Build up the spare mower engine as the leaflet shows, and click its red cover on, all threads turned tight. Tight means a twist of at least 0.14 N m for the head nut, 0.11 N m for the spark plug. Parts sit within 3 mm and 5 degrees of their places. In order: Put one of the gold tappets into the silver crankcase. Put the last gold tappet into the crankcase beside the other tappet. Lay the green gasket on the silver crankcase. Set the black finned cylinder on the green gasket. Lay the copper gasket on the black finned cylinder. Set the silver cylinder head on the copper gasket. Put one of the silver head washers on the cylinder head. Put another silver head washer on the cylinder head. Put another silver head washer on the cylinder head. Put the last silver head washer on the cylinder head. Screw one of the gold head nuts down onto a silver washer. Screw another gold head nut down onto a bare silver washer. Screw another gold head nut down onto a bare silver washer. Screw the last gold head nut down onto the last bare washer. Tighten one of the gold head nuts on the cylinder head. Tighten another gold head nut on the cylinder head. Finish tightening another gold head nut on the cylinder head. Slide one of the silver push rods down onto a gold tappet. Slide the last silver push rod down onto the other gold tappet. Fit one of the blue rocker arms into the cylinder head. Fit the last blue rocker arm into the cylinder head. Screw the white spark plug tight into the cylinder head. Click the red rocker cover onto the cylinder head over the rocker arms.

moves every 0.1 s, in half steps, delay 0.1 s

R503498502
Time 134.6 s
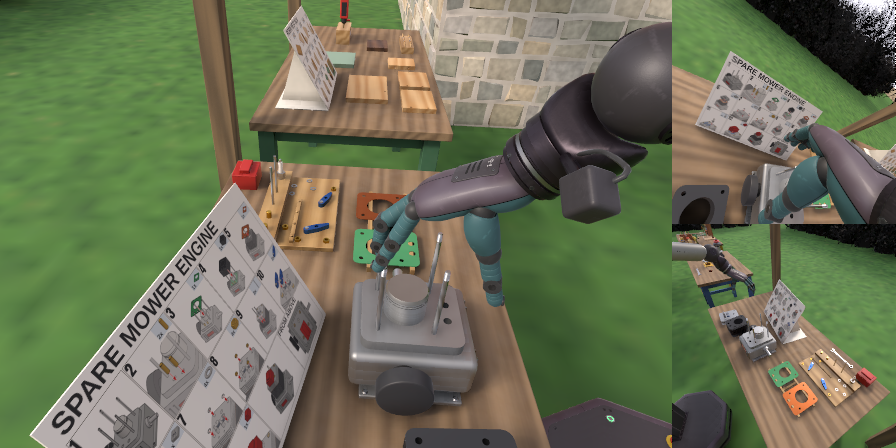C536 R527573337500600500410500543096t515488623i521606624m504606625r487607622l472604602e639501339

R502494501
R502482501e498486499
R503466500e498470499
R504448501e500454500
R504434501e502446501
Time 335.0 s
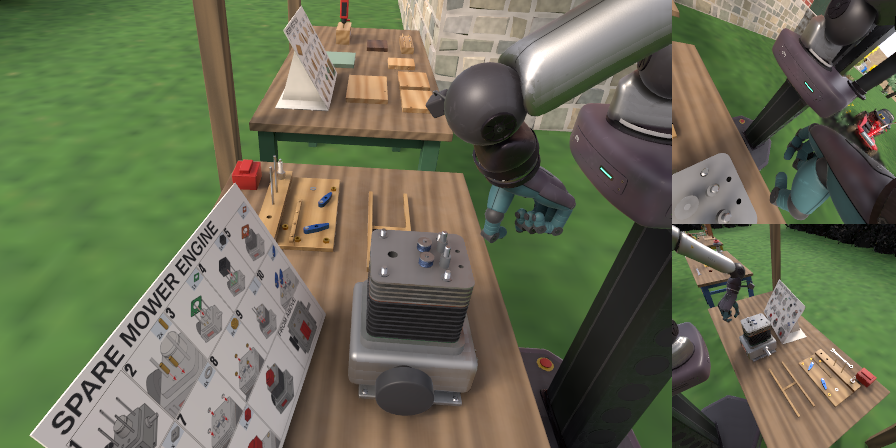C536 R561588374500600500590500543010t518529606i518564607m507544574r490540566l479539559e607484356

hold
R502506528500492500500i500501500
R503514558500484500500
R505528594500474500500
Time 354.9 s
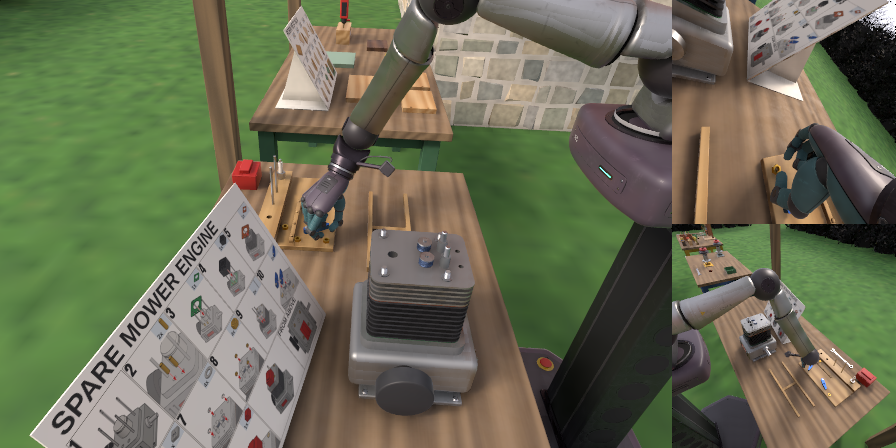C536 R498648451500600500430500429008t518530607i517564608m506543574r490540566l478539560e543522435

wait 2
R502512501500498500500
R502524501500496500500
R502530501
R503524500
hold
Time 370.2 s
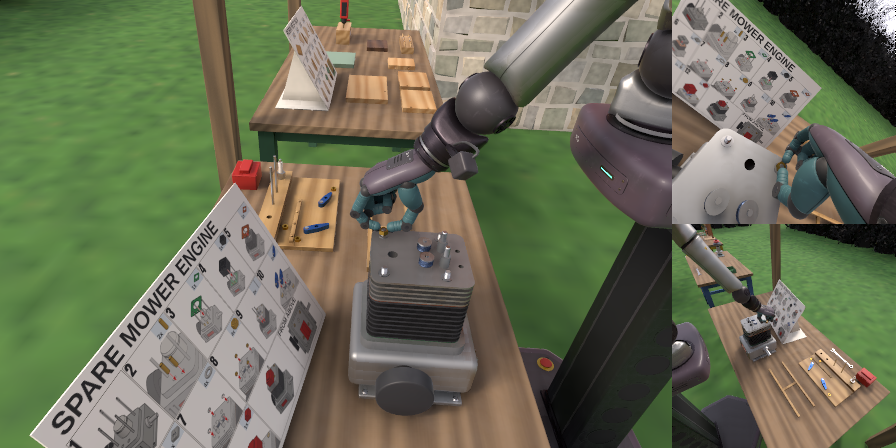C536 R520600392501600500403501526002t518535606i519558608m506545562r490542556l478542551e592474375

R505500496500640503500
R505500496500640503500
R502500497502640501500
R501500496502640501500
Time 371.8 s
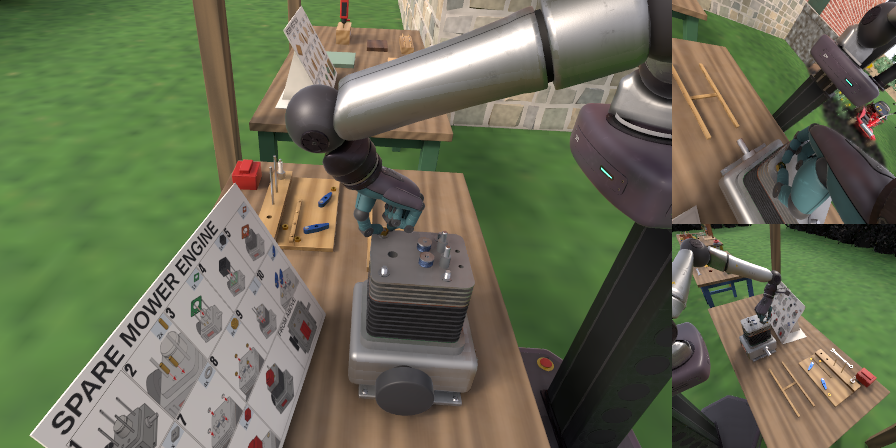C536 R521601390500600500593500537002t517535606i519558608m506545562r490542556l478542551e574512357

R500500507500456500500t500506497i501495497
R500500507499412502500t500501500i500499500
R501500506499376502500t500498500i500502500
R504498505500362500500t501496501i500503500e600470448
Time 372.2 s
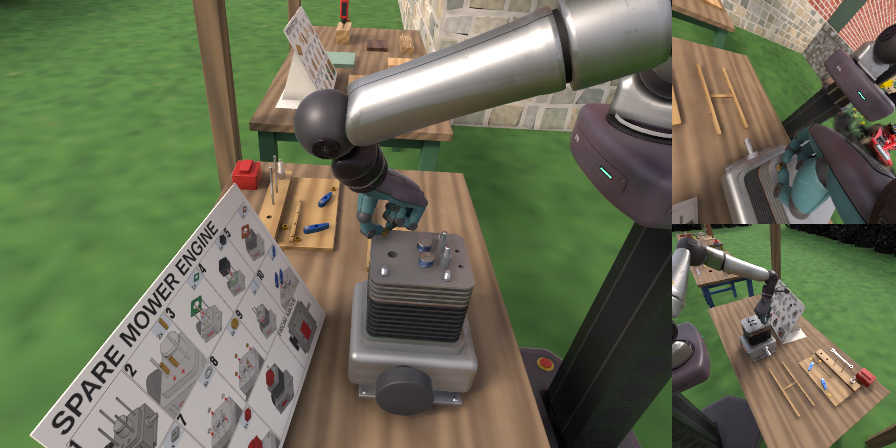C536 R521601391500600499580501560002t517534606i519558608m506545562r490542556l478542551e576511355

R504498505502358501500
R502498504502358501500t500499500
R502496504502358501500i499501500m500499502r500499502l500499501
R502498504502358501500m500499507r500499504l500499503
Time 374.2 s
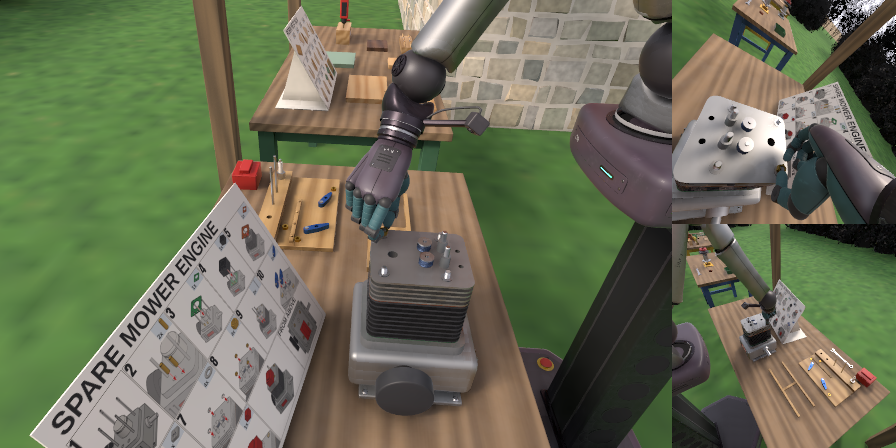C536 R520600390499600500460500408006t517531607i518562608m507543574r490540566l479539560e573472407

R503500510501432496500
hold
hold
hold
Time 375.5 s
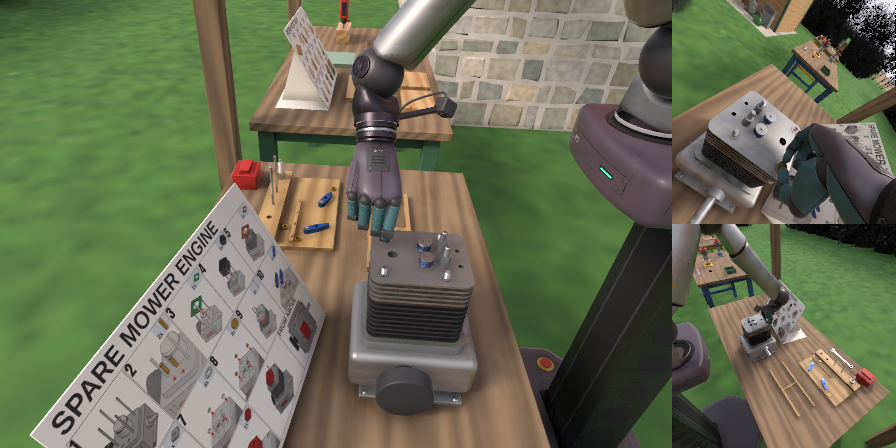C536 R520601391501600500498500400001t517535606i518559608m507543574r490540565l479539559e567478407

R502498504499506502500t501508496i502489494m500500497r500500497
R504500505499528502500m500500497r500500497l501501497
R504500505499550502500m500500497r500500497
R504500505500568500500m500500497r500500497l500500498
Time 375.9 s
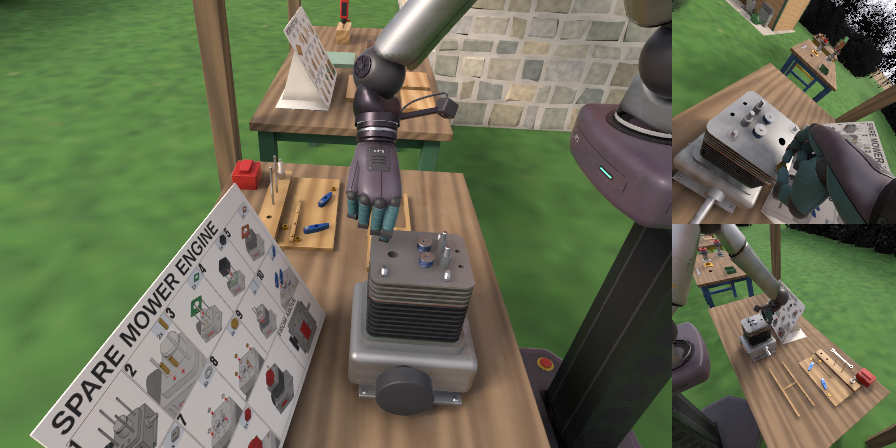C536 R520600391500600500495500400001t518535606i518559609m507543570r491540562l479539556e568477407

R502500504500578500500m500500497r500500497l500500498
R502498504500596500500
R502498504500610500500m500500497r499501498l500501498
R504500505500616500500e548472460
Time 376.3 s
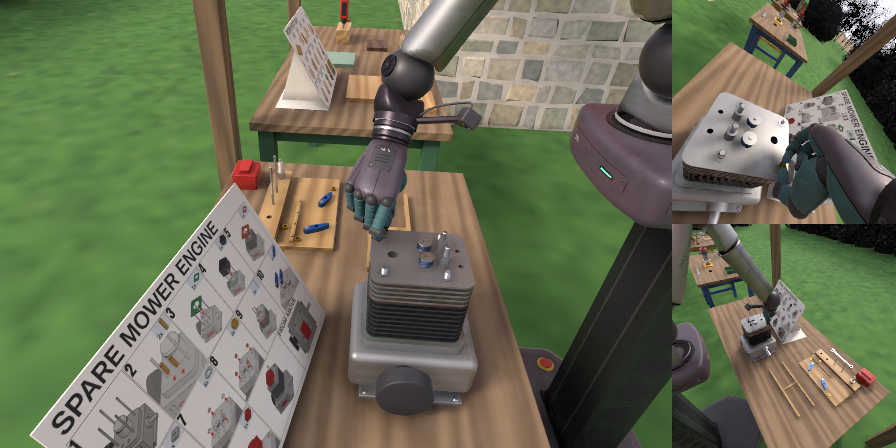C536 R520601391500600500462500408001t518535606i518558608m507543566r491540559l479540553e572473408

R508500506501616498500e551484421
R508500506501614498500t500510495i502491495m500501499r500501499l500501499e556494385
R509500504501616498500
R509502504500618500500
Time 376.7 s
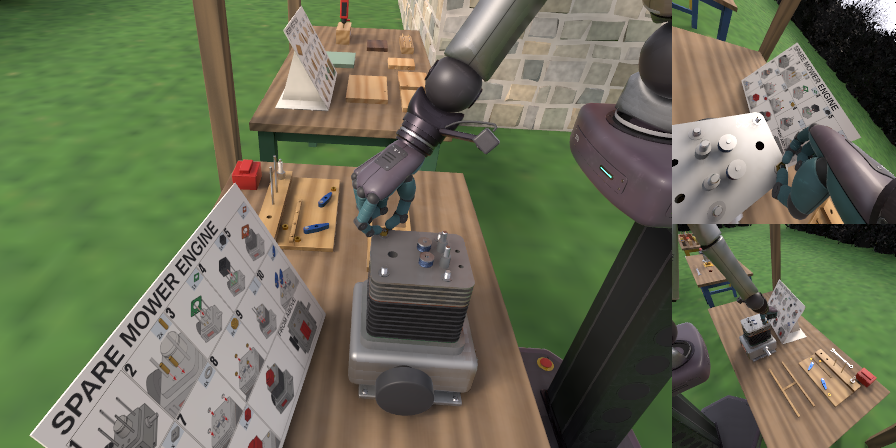C536 R520600392500600500411500455001t518534606i518558608m507543564r490541557l479541552e580470398

R508502503502622501500m500501499r500502499
R508502503502628501500
R507500500502632501500
R507500497502636501500e587610341
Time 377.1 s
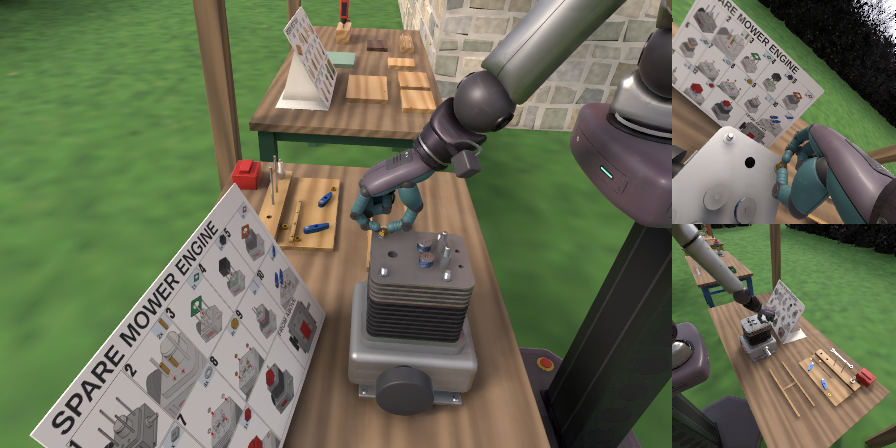C536 R520601392501600500402501520002t518534606i519558608m507545563r490542556l478541551e592475373

R505500496500638503500
R503500495500640503500
R502500497502642501500
R501500496502640501500
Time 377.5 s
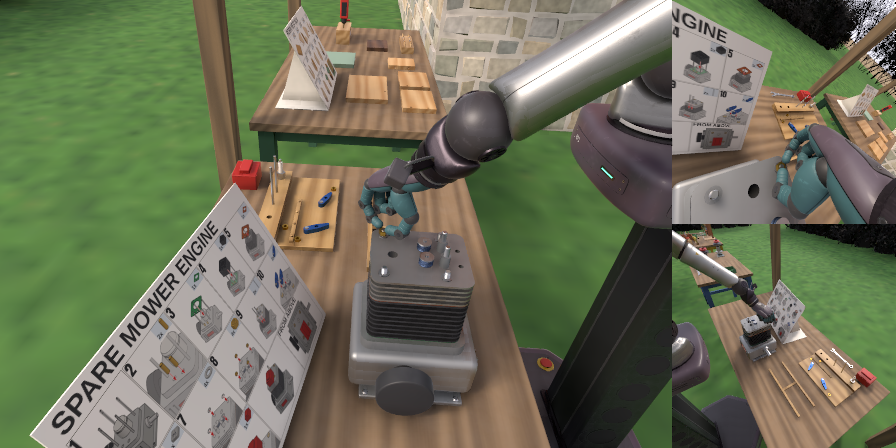C536 R521601392501600499443501582002t518534606i519558608m507545562r490543556l478541551e603491351

R500500497503640500500
R500500497503640500500
R497500498501640498500
R497500498501640498500
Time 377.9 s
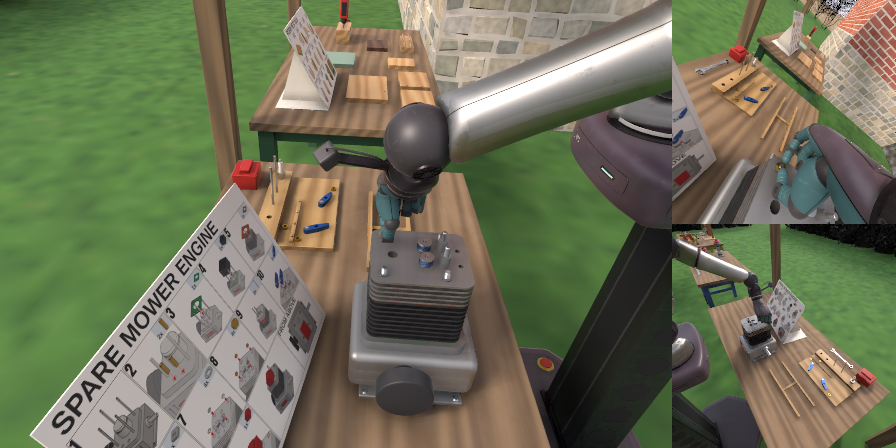C536 R522601391500600499517501599002t518534606i519558608m507545562r490543556l478541551e595505347

R496500499500640500500
R496500502500634500500
R496500502500598500500
hold
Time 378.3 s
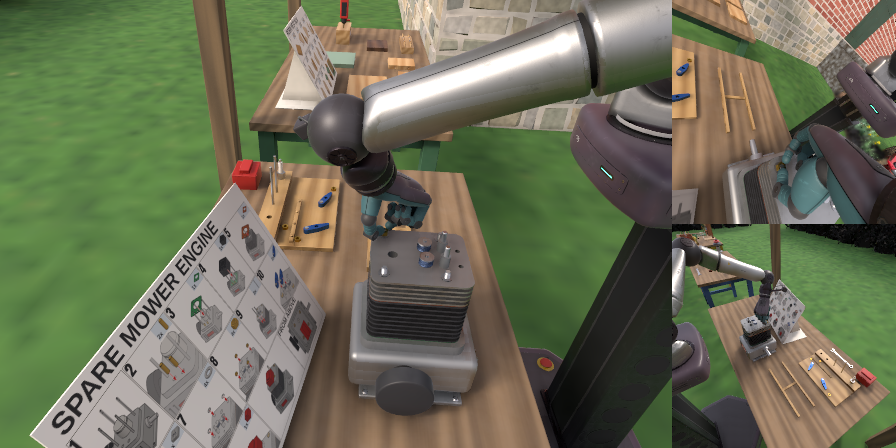C536 R521601390499600500581501559002t518534606i519558608m507545562r490543556l478541551e579512353

hold
hold
R499500504500502500500
hold
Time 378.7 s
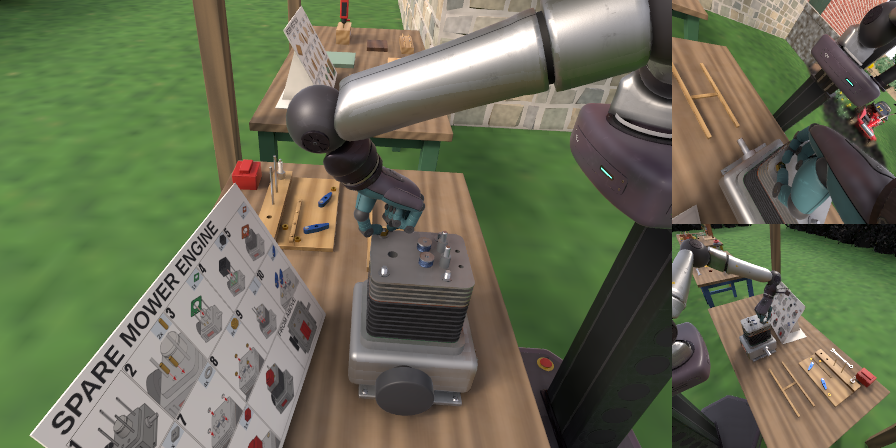C536 R521601390500600500593500538002t518534606i519558608m507545562r490543556l478541551e574513356

hold
hold
R498500506502456501500t500505498i500495498e528502478
R500500507502412501500t500500501i500499500
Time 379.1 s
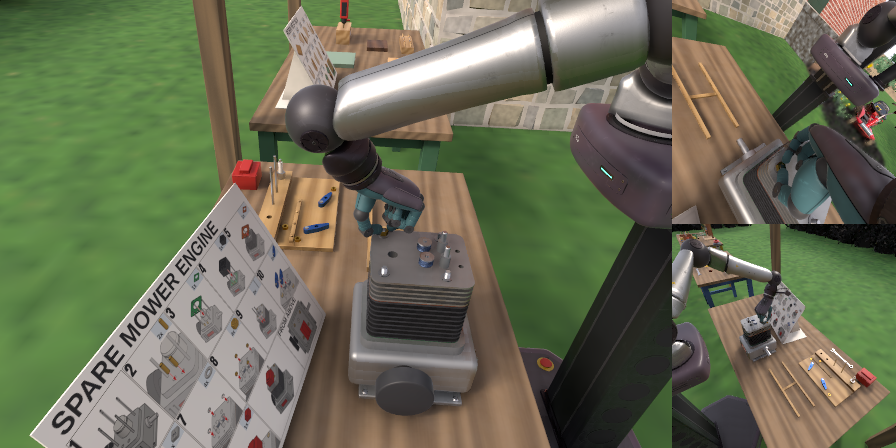C536 R521601390500600499593500537002t518534606i519558608m507545562r490543556l478541551e574513357

R501500506502376501500t500498500i500502500
R501500506500362500500t500496501i500503500
R502500504500358500500e607462455
R502498504502356501500t500498500i500502500
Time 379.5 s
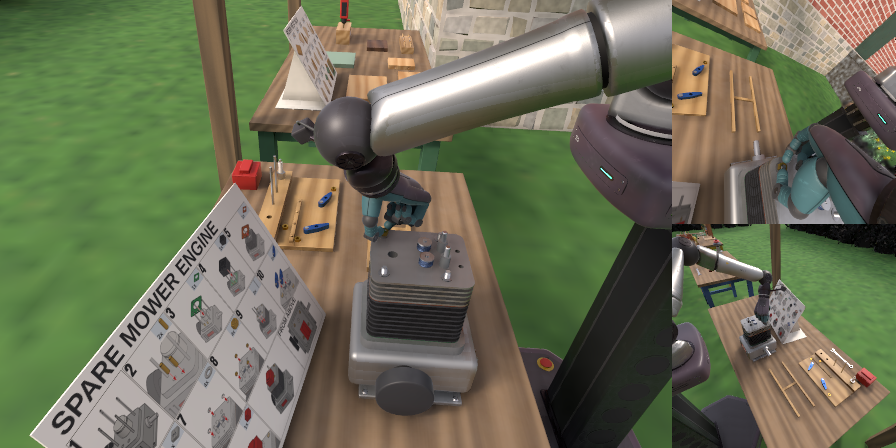C536 R521601391500600499561501579004t518533606i518560608m507545562r490543556l478541551e584510350

R502496504502356501500t500500499i500502499m500499502r500499501l500499501
R501496506502356501500m500499506r500497503l501498503
R501496506502356501500t500501500m500498507r500498506l500498505
R501498506502356501500m500499507r500499504
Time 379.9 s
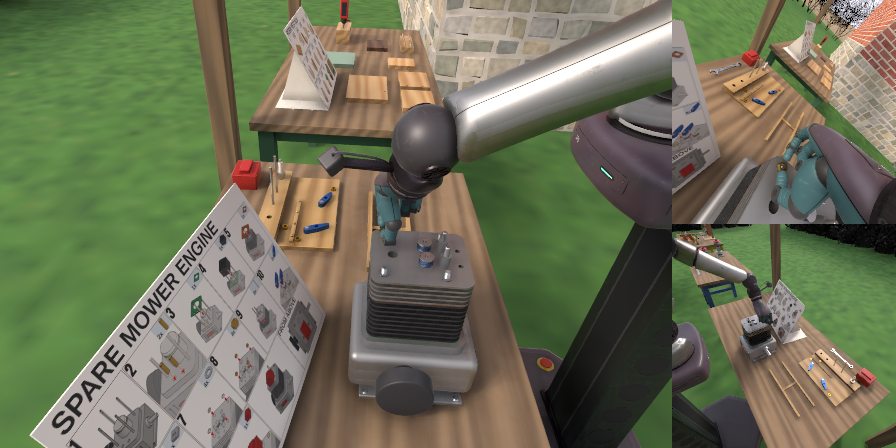C536 R521601391501600499487502599006t517531606i518562608m507544565r490541557l478540552e599501347

R500498503500356503500m500500506r500500503l500500502
R500498503500358503500r500500502l501500502
R500498500500362503500r500500502
R500496500500368503500r500500502
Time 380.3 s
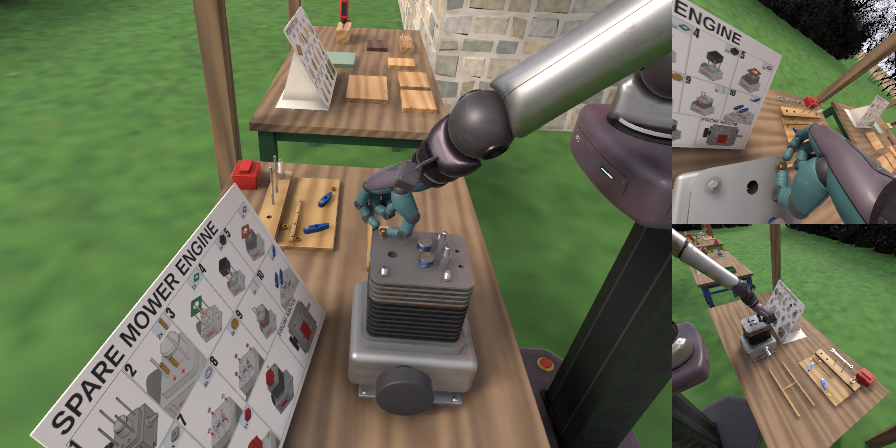C536 R521601392502600500421502562006t517532607i518563608m507543573r490540562l478539556e601485358

R500494497498374503500r500500502l500500502e409424675
R498492496498380503500r500500502
R499492494496382502500m500500501r500500502l500500502
R499494494496386502500
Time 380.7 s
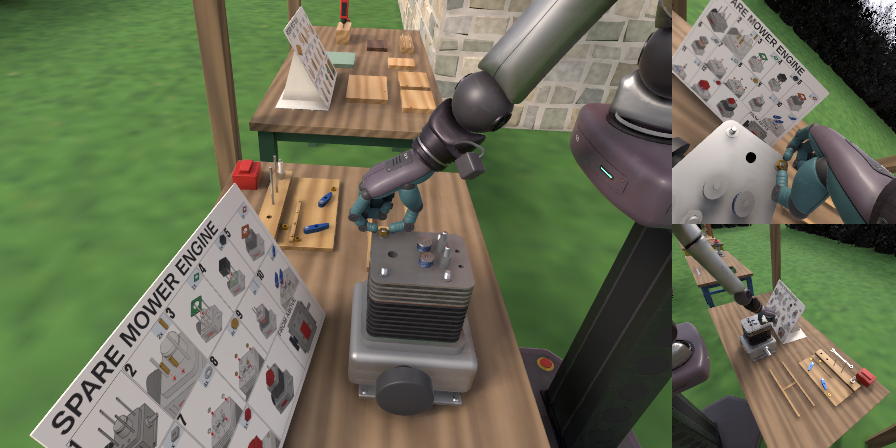C536 R521602393502600501400502505006t517532607i518563608m507543573r490540564l479539558e587472383

R498492496496390502500e444494642
R497494498496388502500e453510594
R498496499497382500500
R504500501498374499500
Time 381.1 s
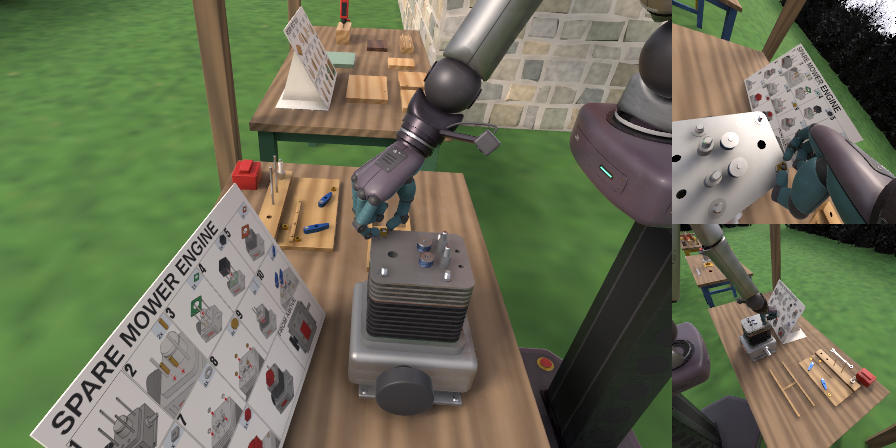C536 R519601391500600501420500440006t517532607i518563608m507543574r490540566l479539560e577470406

R505500503500368497500
R505500506500378497500
R507500507502416497500t500501499
R507500507
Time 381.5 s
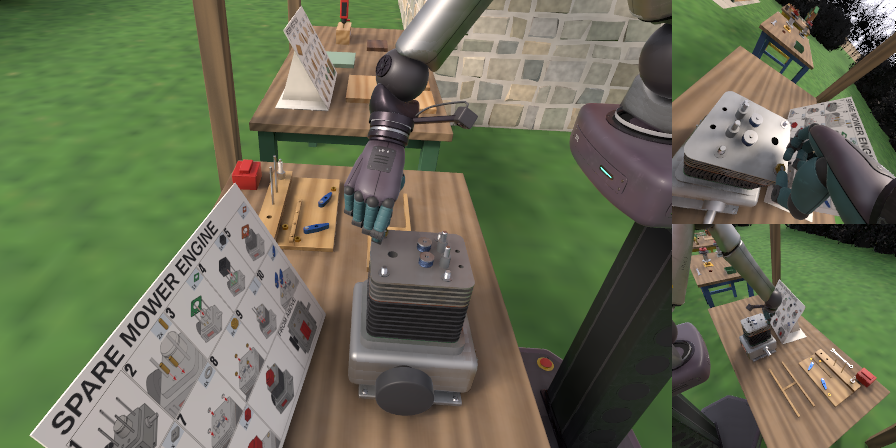C536 R519601390499600500469500405006t517531607i518563608m507543574r490540566l479539560e569475409

R505500506501484498500
hold
hold
R500498500t500503500i500497500
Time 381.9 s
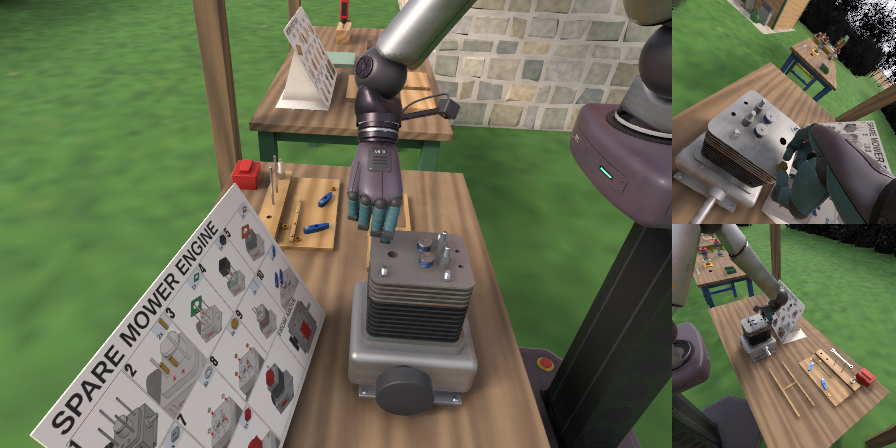C536 R520601391500600501497501400006t517532606i518563608m507543574r490540566l479539560e567477409

R500498500t500504500i500495500
R500498500
R502498501499504502500t500503500i500495500
R500498503499524502500t500500501i500501500
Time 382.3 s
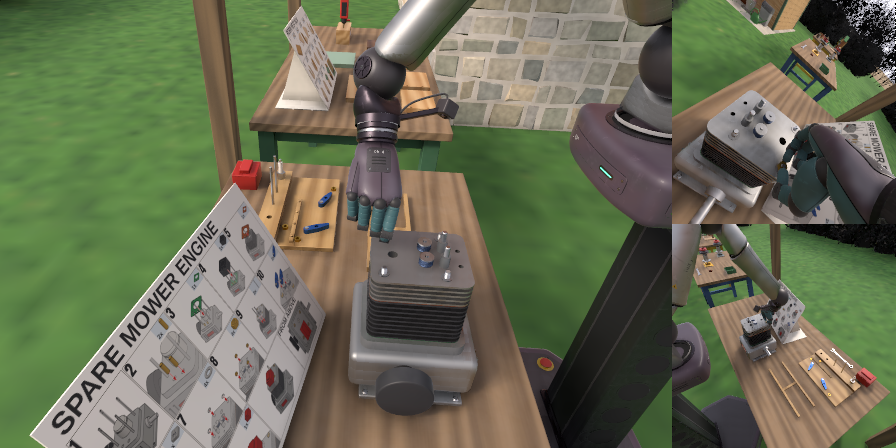C536 R520601391500600501497501400001t518535606i518559608m507543574r490540566l479539560e567477409

R502500504500546500500t500501498i500497498m500500499l500500499
R502500504500564500500t501504497i502494496m500500497r500500497l500500497
R503500502500574500500i501494497l501500497
R502498504499588502500t501506497i501493497m500500497r500500497
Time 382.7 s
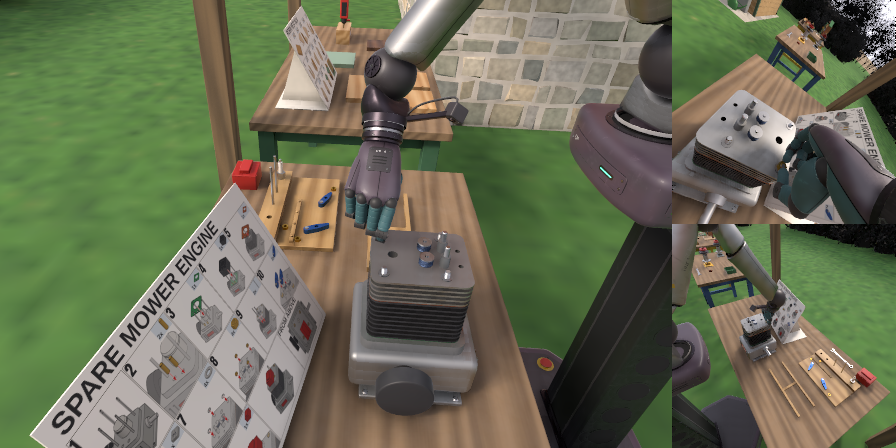C536 R520601391500600500478500403001t517535606i518559608m507544573r490540565l478539559e569475409

R503498502499600502500t500507497i501492497m500500497r500500497l501501498
R505498503500606500500t500508496m500500497l500500498
R508500503501608498500t500509496i501492496m500500497r500500497l500500498e543480435
R508500503501606498500t500510495m500500497r500500497l500500498e548492397
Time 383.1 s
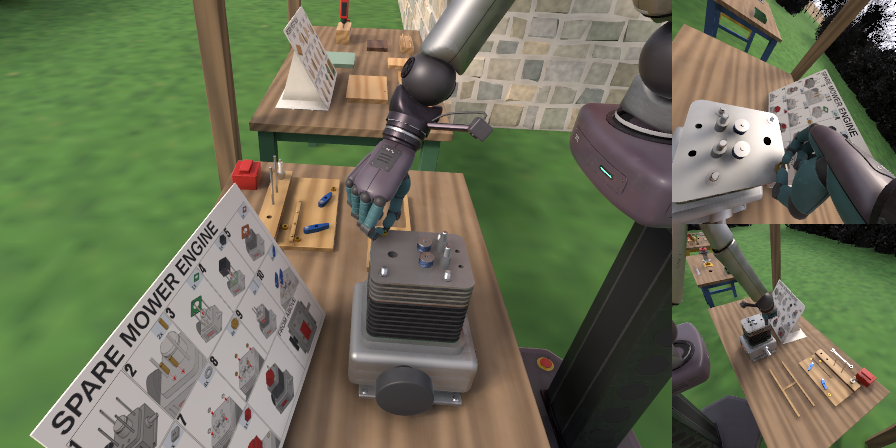C536 R519601391499600500432499426001t518534606i519557608m507544569r491540561l479540555e575471409

R508500503501608498500t500511495i502491495m500500497l500501498e558504362
R508500503500612500500
R506502502500616500500m500500497r499501498l500501498
R506502502502622501500
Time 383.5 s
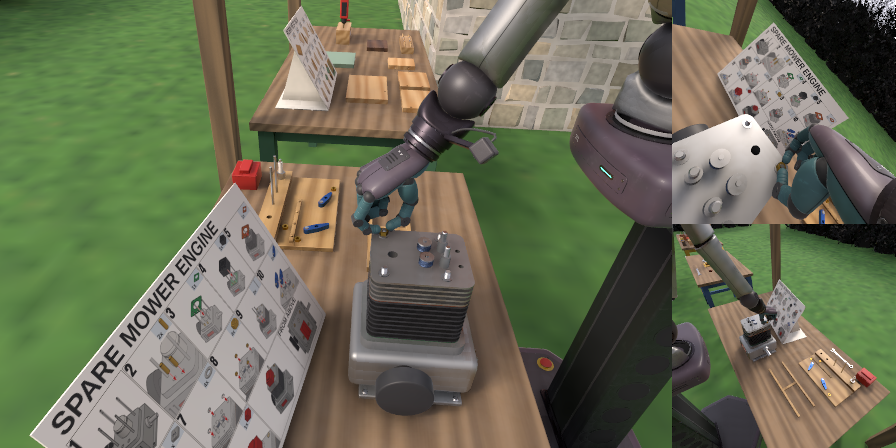C536 R520601392501600500403501477001t518534607i519558608m507544566r491540558l479540553e583470392

R506502499502626501500
R505500496502632501500t500510495m500501499r500501499l500501499e600606319
R503500495500634503500
R503500495500638503500
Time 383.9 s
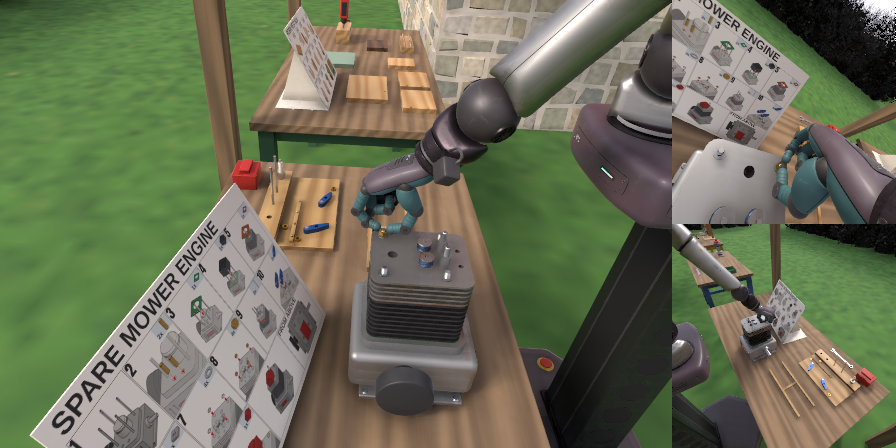C536 R521601392502600500410502544001t518534606i519558608m507544563r490541557l478541552e598480364

R502500494503638502500r500502499
R499500494502640501500
R499500494502640501500
R498500496502640501500
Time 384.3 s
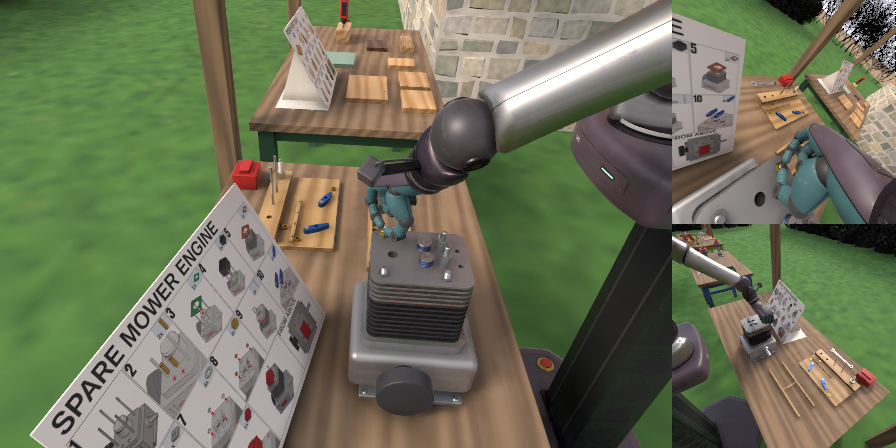C536 R521601392500600499466501594001t518534607i519558608m507545563r490543556l478542551e603498347

R498500496501640498500
R497500498501640498500
R494500498501640498500
R496500499500640500500
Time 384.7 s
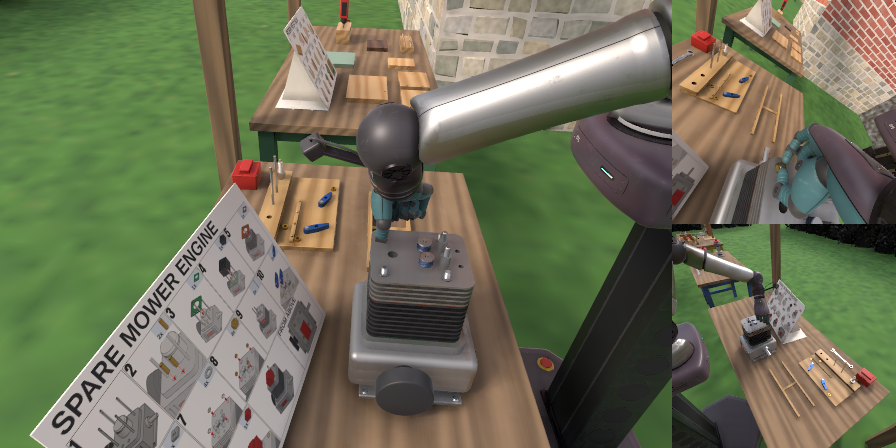C536 R521601391500600499542501591001t517535607i519558608m507545563r490543556l478542551e590510347

R494500501500624500500
R496500502500584500500
hold
hold
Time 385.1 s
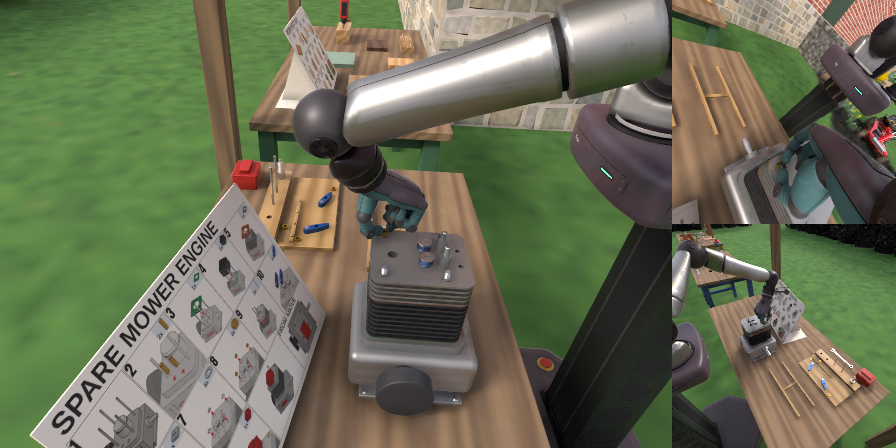C536 R521601390500600500590500544001t517535607i519558608m507545563r490543556l478542551e575514355

R498500503500504500500
hold
hold
R499500504500456500500t501509495i501491495
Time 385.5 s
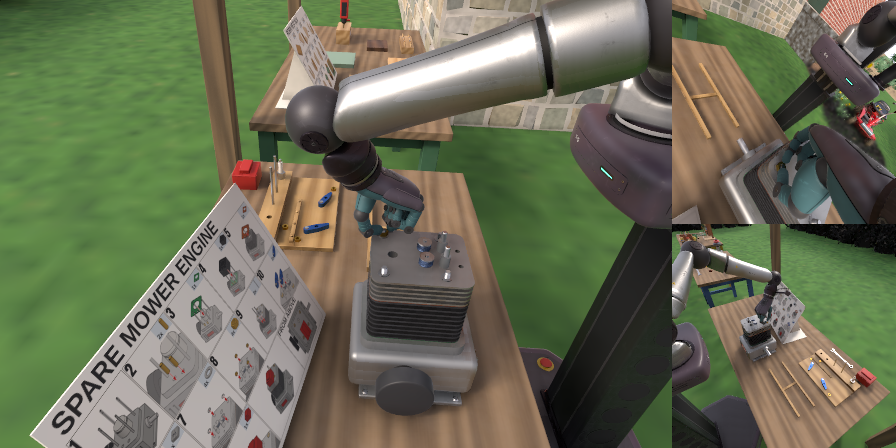C536 R521601390500600500593500537001t517535607i519558608m507545563r490543556l478542551e574514356

R499500504499412502500t500504498i500496498e558494460
R501500506500376503500t500499500i500501500
R501500506502362501500t500497500i500503500
R499500504502358501500t500496501i500503500
